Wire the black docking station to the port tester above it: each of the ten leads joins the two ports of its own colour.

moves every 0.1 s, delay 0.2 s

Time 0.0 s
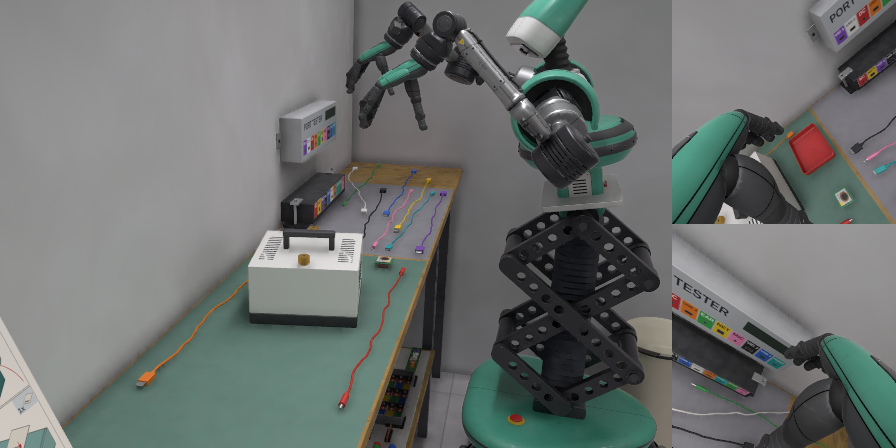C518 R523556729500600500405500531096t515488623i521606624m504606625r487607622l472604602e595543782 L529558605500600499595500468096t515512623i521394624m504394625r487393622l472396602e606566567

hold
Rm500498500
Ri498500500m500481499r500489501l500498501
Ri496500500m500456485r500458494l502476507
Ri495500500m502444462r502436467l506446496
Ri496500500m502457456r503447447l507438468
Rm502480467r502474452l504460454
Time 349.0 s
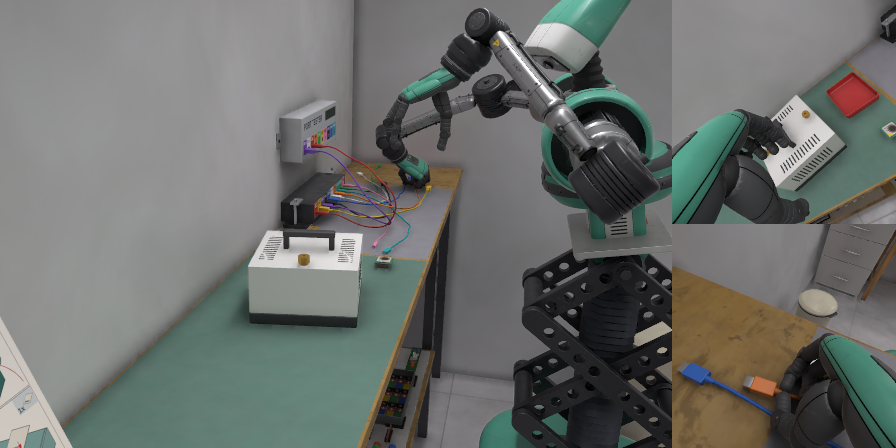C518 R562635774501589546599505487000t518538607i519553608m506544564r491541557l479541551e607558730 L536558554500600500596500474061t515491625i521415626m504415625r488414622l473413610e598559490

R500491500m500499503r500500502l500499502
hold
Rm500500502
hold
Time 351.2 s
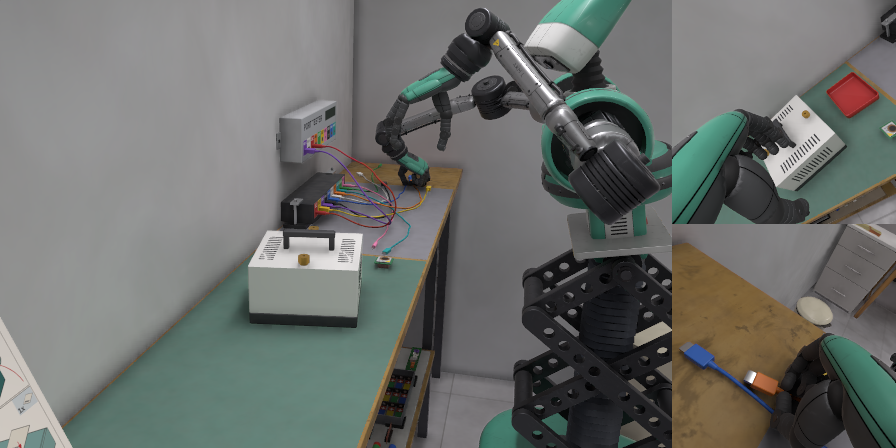C518 R562636773500596529600501497000t518536606i519557607m506544570r490540563l479539557e607560730 L536558554500600500596500474061t515491625i521415626m504415625r488414622l473413610e598559490

Ri499504501m500500502l500500502
Rm500500502r500500502
Rt500501500i500499500r500501501
Rt500504499i501496499m500500499r500501499l501500499
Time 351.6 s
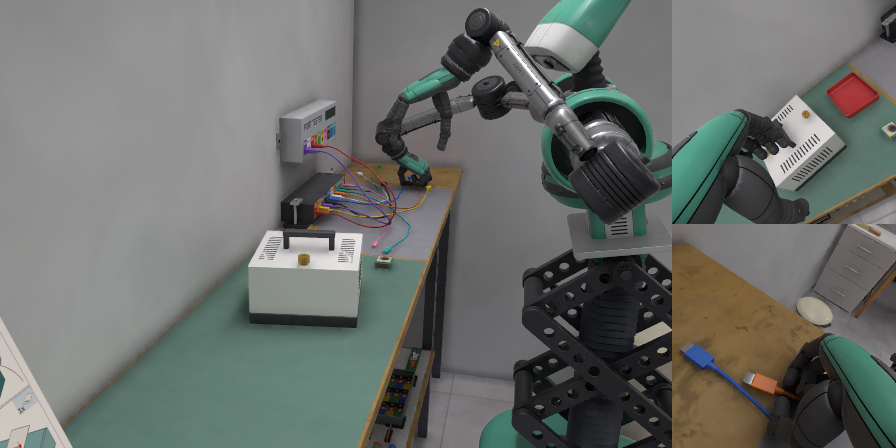C518 R562636773501596529600501496006t518532606i518562607m506544574r490540566l478539559e607560730 L536558554500600500596500474061t515491625i521415626m504415625r488414622l473413610e598559490

Rt500507498i501494498m500500497r500500497l501500497
R500501502500497500500t500507497r500500497
R500500503500494500500i500496498m500500497r500500497
Rt500504499i500497499m500500497r500500497l500500498
R500500501t500501500i500498500m500500497r500500497l500500498
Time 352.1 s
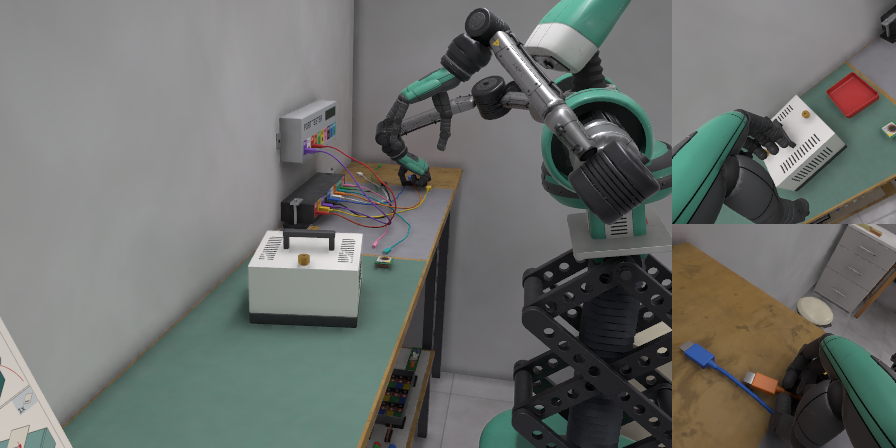C518 R561636774500596529600501499000t518538604i519556606m507544571r490540563l479540556e608560730 L536558554500600500596500474061t515491625i521415626m504415625r488414622l473413610e598559490

Rt500500501i500500501m500500497r500500497l500501498
Rm500500497r500501497l500501498
Ri500499501
R500499500t500501500
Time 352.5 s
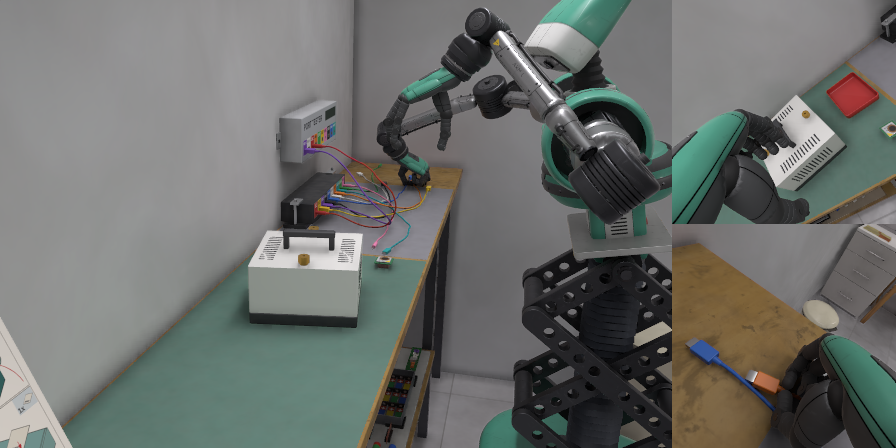C518 R562636774499596529600501502000t518539604i519556606m507544567r490540560l479540554e608559730 L536558554500600500596500474061t515491625i521415626m504415625r488414622l473413610e598559490

R500497500r499501500
R500494500i500498500
R500491500t500502500
R501489500
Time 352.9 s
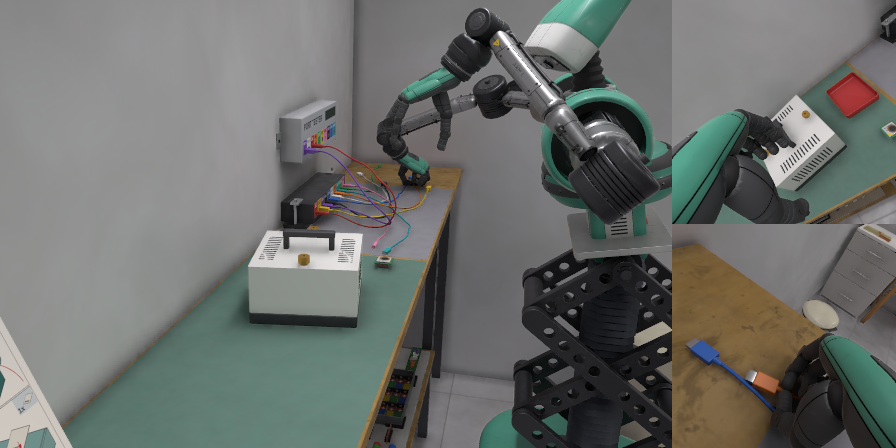C518 R561636774499596529600501502000t518539605i519555607m507544566r490541558l479541553e608559730 L536558554500600500596500474061t515491625i521415626m504415625r488414622l473413610e598559490

R501490500
R500492500i500498499
R500495500t500502499
hold
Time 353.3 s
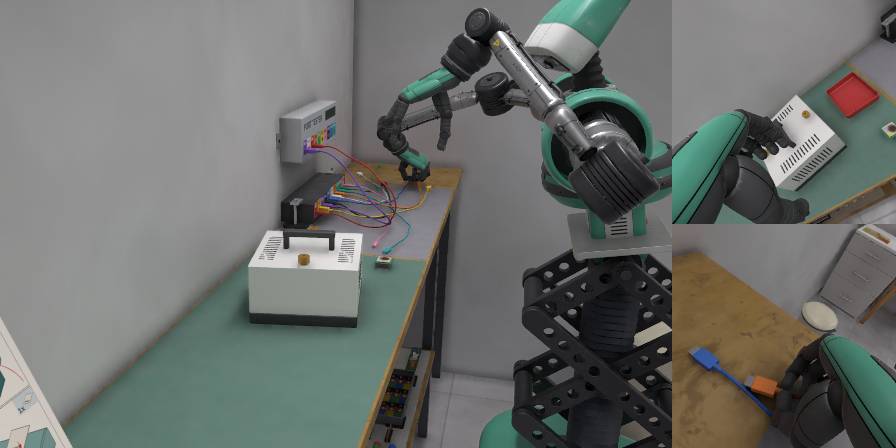C518 R561632774499596529600501502000t518539606i519555608m507544566r490541559l478541553e609557731 L536558554500600500596500474061t515491625i521415626m504415625r488414622l473413610e598559490

hold
hold
R499498498501497500500t501504498i501496498
R497496496503495501500m500501499r500501499l500501499
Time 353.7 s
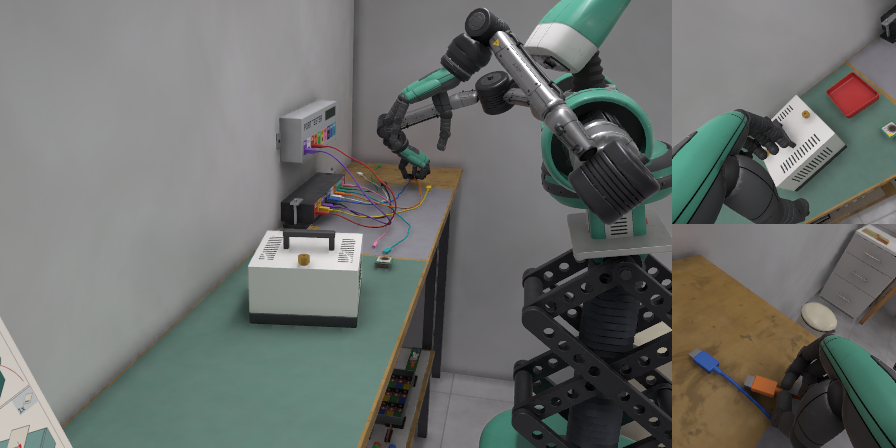C518 R561631774499596529600501502000t517539606i519555608m507544566r490541559l478541553e609557731 L536558554500600500596500474061t515491625i521415626m504415625r488414622l473413610e598559490

R494493492505492502500m500501498r500501498
R491491489507488502500l500501498
R490489487508486502500m500500498r500501498
R490489487508486503500
